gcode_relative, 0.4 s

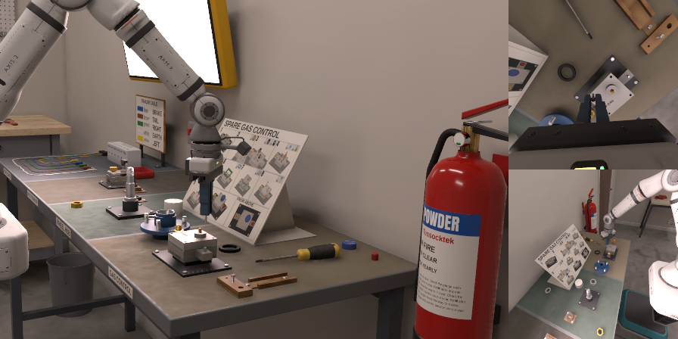R 537 -170 115, 1 0 -100, -69 -72 -1, 8. Camera -104 -1396 465, 52 83 -18, 85 -52 3

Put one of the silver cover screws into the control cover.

G91 G1 X-5.5 Y15.6 Z-11.3 A0.1 B-0.4 C9.7 S0.2
